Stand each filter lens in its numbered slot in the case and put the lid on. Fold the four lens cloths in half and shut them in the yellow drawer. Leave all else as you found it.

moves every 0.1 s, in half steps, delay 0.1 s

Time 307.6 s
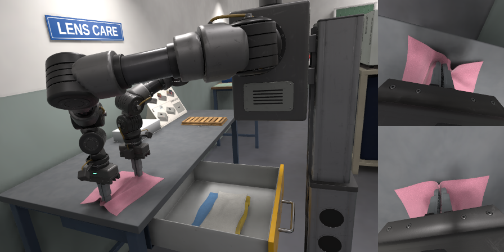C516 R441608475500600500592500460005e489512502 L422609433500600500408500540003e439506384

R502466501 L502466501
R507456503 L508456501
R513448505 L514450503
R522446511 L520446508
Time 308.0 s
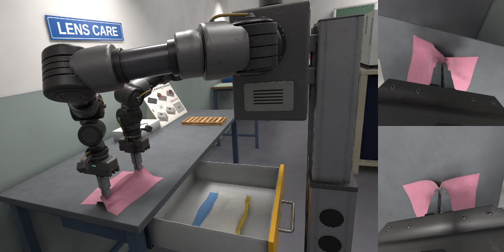C516 R441601476500600500592500460005e489507506 L423601433500600500408500540003e439502383

R526448510 L526448510
R530450510 L530450512
R530450510 L530450510
R530450512e504458538 L529450509e503462503
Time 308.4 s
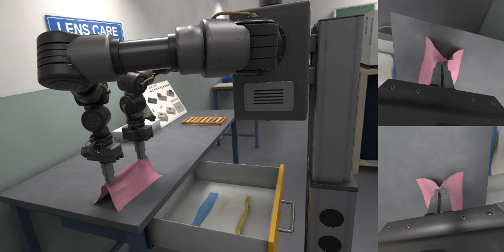C516 R447590478499600500592501460005e489499514 L428591435500600500408500540003e439496381

R528452511e506450528 L529452509
R524456510e506450522 L524458510500502500500
R523466507499500497500e506462517 L520466508
R517474505 L515474506
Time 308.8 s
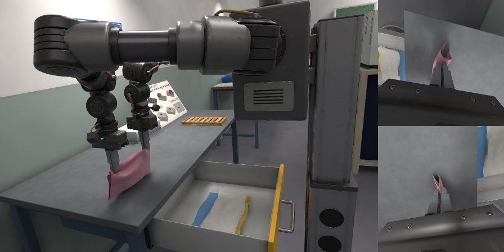C516 R452581480499600500592501460005e490490521 L433582437500600500409499540003e440489381

R511482504 L511480504
R505490504
hold
L500500500
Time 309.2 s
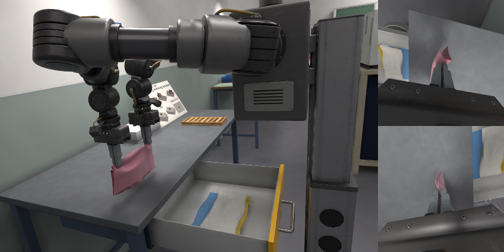C516 R454578480500600500592500460005e490486524 L435579438500600500409500540003e440487381

hold
hold
hold
hold
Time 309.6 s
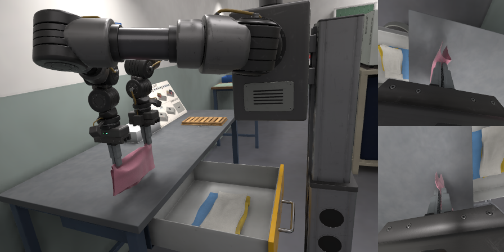C516 R454578480501600500592499460005e490487524 L435579438500600500409500541003e440487381

hold
hold
hold
hold
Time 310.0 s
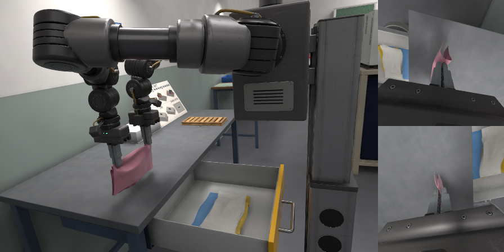C516 R454578480501600500592499460005e490487524 L435579438500600500409500541003e440487381

hold
hold
hold
hold
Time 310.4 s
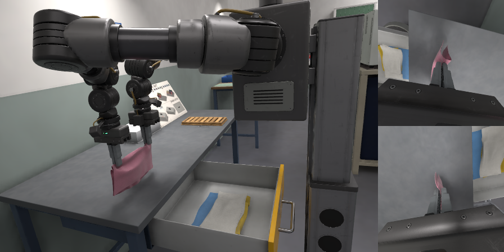C516 R454578480501600500592499460005e490487524 L435579438500600500409500541003e440487381

hold
hold
hold
hold
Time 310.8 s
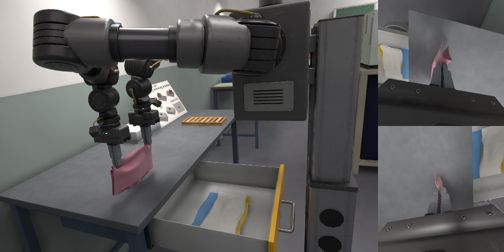C516 R454578480501600500592499460005e490487524 L435579438500600500409500541003e440487381

hold
hold
hold
hold
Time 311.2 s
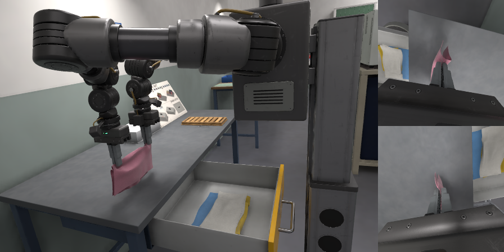C516 R454578480501600500592499460005e490487524 L435579438500600500409500541003e440487381

hold
hold
R506498500 L506498500
R514498503 L514498503e501488507
R522498505 L521498506e502484512
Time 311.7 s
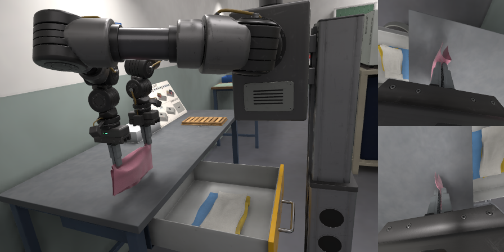C516 R454578480501600500592499460005e491487524 L435579438500600500409500540003e440487381

R529500507 L527498507e502484512
R535500510 L536498508e502490516
R541500510 L542500508
R549500511e510484530 L549500511
